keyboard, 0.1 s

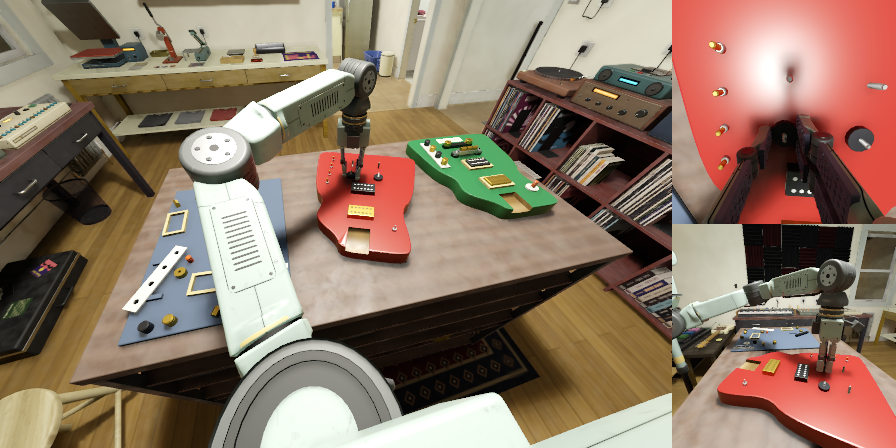R 46 401 579, 0 100 0, 100 0 -7, 26. Base. Head -14 48. Camera 466, 0 74 67, 100 0 0

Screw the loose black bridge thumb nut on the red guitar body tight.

> e12 x26
